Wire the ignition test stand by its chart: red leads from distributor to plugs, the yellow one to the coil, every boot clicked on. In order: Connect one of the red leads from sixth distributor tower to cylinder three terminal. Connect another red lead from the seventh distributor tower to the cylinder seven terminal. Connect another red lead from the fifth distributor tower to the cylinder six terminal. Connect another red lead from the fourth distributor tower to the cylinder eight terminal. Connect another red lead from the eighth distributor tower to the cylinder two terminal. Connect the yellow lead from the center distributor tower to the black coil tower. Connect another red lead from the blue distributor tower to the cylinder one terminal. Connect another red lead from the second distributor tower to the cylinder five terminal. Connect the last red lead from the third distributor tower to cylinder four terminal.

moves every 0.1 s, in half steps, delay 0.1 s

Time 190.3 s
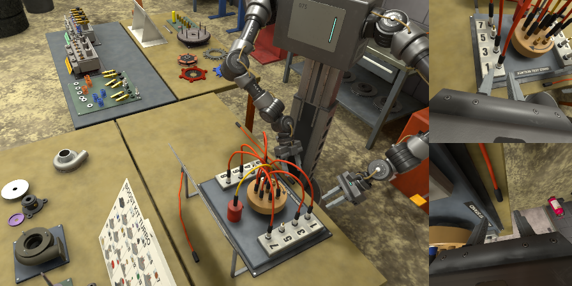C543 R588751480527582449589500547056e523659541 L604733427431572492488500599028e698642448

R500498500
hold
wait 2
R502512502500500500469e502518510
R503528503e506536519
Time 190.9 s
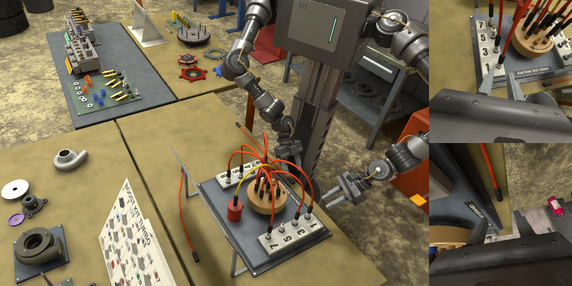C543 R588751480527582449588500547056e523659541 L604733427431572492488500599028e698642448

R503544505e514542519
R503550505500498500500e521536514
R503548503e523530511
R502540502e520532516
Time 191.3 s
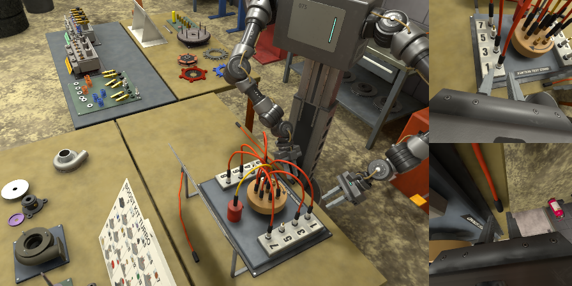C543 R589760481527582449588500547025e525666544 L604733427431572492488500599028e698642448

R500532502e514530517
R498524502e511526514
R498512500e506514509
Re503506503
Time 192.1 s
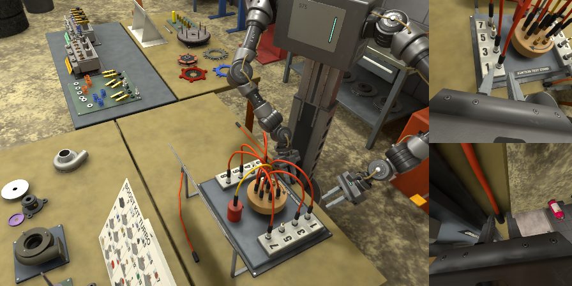C543 R589766481527582449588500548025e529672548 L604733427431572492488500599028e698642448

hold
hold
hold
R501496504
R502490508
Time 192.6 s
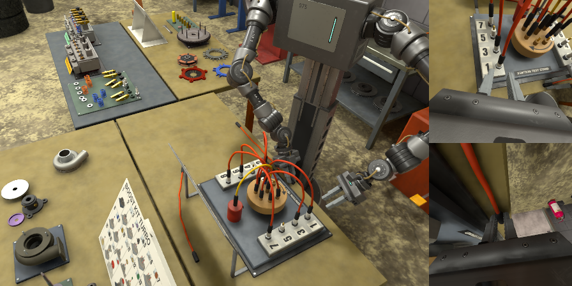C543 R589766481527582449588500547015e529672548 L604733427431572492488500599028e698642448

R501480514502502498500
R500470520503506495500
R498460529505510493500
R493452534506514490500
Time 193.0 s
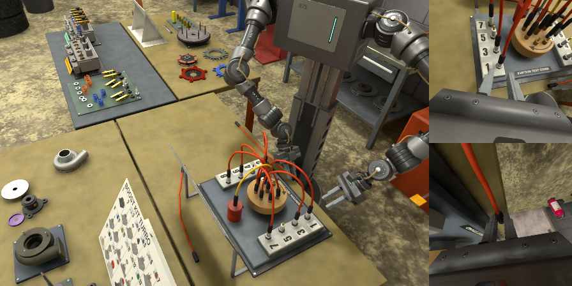C543 R589762484527582450589498545015e525671548 L604733427431572492488500599028e698642448

R488440539507518486500
R483434545509522484500
R478428548512528479500
R472426549513532477500
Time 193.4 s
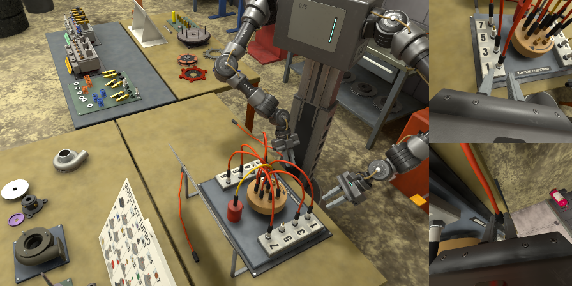C543 R587749493529582450594487532015e514668553 L604733427431572492488500599028e698642448

R462424551515536474500
R454422551516540470500
R445420547519544467500
R438424544519546467500e431458550 L498498502
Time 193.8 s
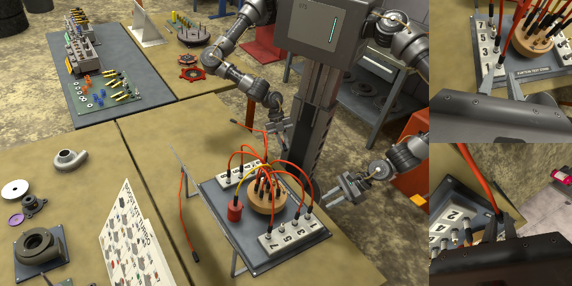C543 R579734503531581450594466504015e501664562 L604733427431572492488500599028e698642448

R431426542521546467500 L495496513500502500500
R429428538521546467500 L490494531500506498500
R424430537523546464500 L482490557501510496500
R422432536523546466500 L472484578501512496500
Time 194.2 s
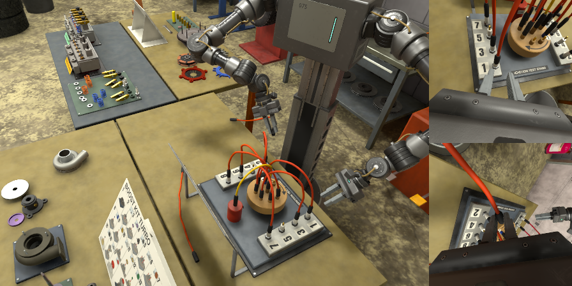C543 R565718511534580451579448470015e487655573 L602732431431572493490500600028e698642448

R417434533523544466500 L467482593501514496500
R417436531523544466500 L468482597499516496500
R414438527523546466500e454434580 L468482597499518496500e477504491
R411440526524546468500 L466484598501516496500e469506488
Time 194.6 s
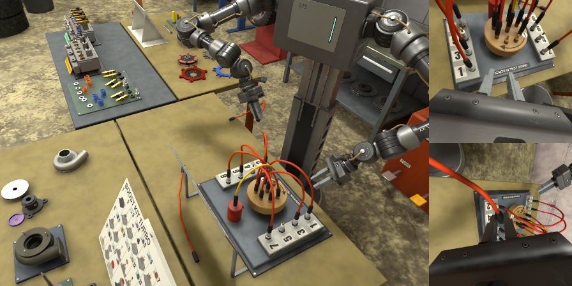C543 R548705518538579452551439439015e475643588 L596729450433574500500500600028e696643447

R411442522524544468500 L464484596501516496500
R408442520525544466500 L464486598501516496500
R406444519525544466500 L462486596502516498500
R403444517526546468500 L462488596502516498500
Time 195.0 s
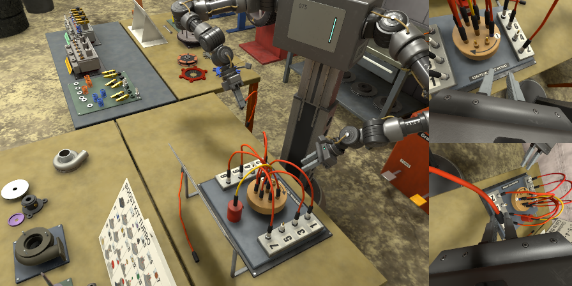C543 R530693522541578453515443419015e469631604 L589726469436576508512500599028e689645445

R405448513526544468500 L460490597501514496500
R404450509526542468500 L457490593499514496540e421524493
R407456504524540470500 L448494591500514498540e409524495
R410460499523538474500 L441496585502512498540e400524499
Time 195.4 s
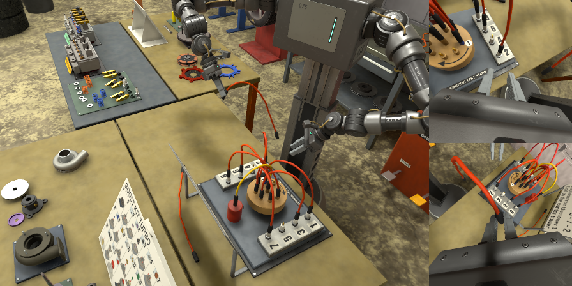C543 R510682525544577454477460411015e467624617 L581724489438578514521499598038e676650444

R415464496524534476500 L429496579502510498540e388524504
R419466493520530477500 L420490567502508498540e381514508
R428472491516526480500 L412486556502508498500e375504511
R437478491515524482500 L409486544e383496515
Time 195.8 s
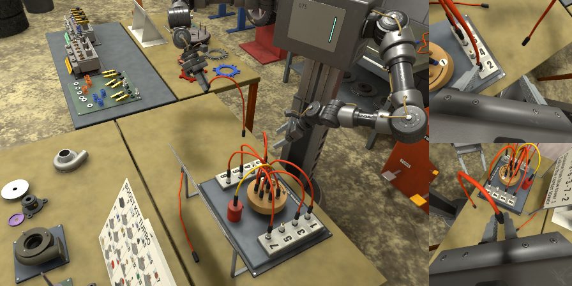C543 R493675524547576454451479415015e466618618 L566722504441578519528498596095e655655445

R451484492512518487500 L427488530500504500500e409490514
R461486492508514492500 L449490517e441492511
R476492493507508494500 L477494507e471496506
R486492493503504497500 L495496503500500500500e490500502
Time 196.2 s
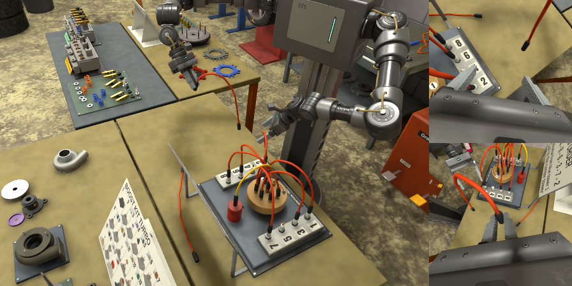C543 R483672522548575454440490421015e466616615 L552720510441578521530498595099e634653448

L502500500
R498500500 L502500500
R498500500
hold
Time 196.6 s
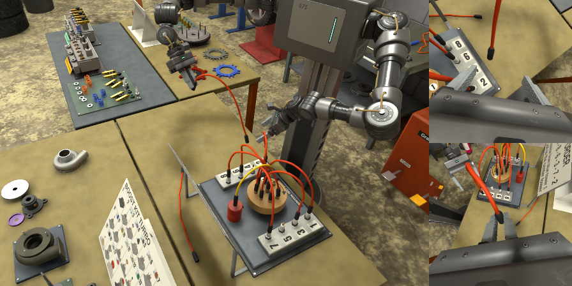C543 R482672522548575455439491421015e466615614 L552720509442579521530498595099e634653448

hold
hold
hold
hold
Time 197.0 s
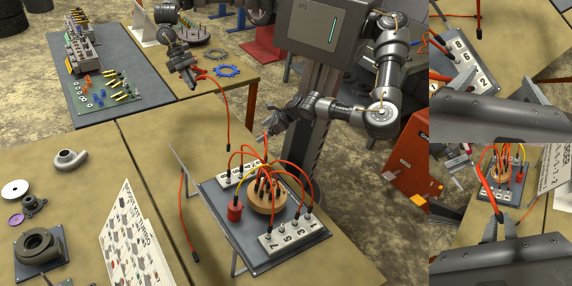C543 R482672522548575455439491421015e466615614 L552720509442579521530498595099e634653448

hold
hold
hold
hold
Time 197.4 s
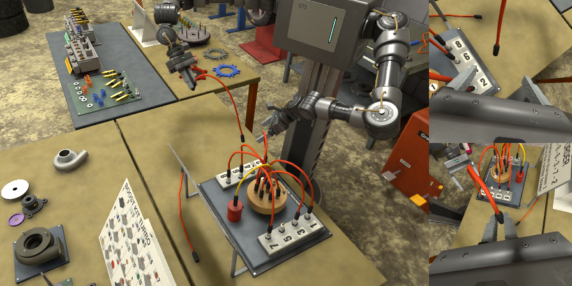C543 R482672522548575455439491421015e466615614 L552720509442579521530498595099e634653448

hold
hold
hold
hold
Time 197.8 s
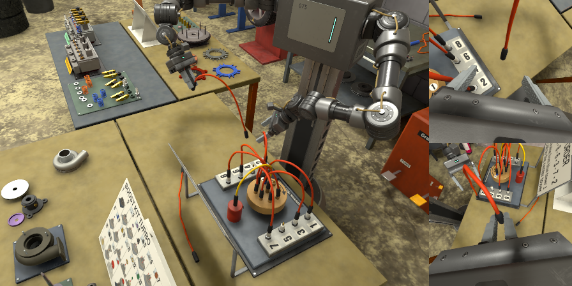C543 R482672522548575455439491421015e466615614 L552720509442579521530498595099e634653448

hold
hold
hold
hold
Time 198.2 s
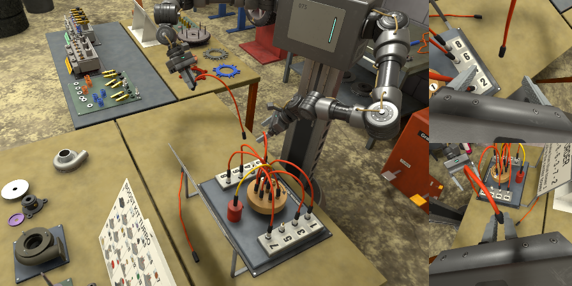C543 R482672522548575455439491421015e466615614 L552720509442579521530498595099e634653448

hold
hold
hold
hold
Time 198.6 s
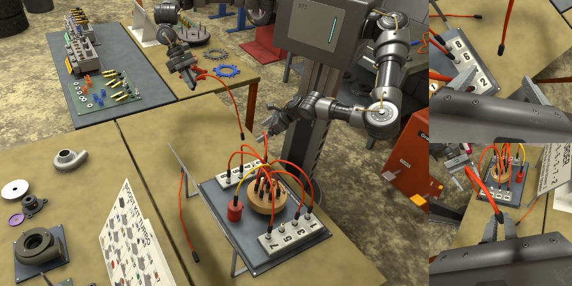C543 R482672522548575455439491421015e466615614 L552720509442579521530498595099e634653448

hold
hold
hold
hold
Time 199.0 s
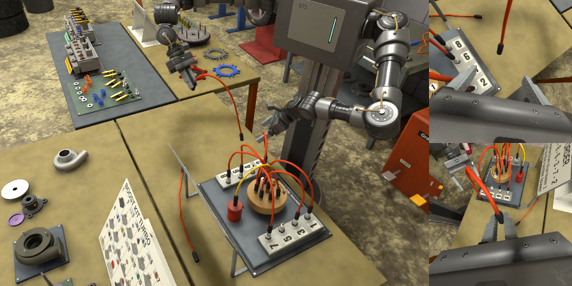C543 R482672522548575455439491421015e466615614 L552720509442579521530498595099e634653448

hold
hold
hold
hold
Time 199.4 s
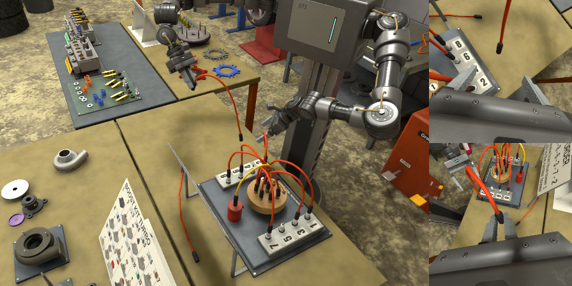C543 R482672522548575455439491421015e466615614 L552720509442579521530498595099e634653448

hold
hold
hold
hold
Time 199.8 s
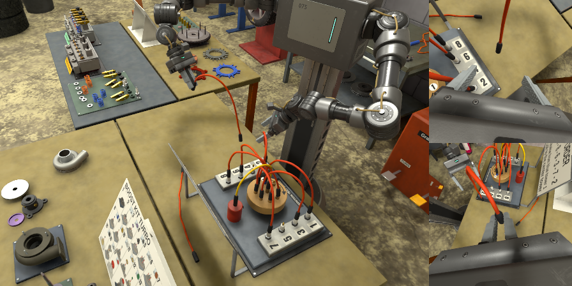C543 R482672522548575455439491421015e466615614 L552720509442579521530498595099e634653448

hold
hold
hold
hold
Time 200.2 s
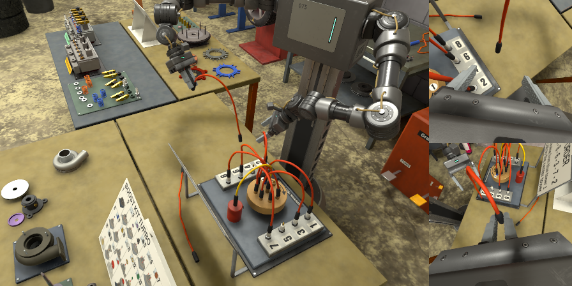C543 R482672522548575455439491421015e466615614 L552720509442579521530498595099e634653448

hold
hold
hold
hold
L488510501500502500460
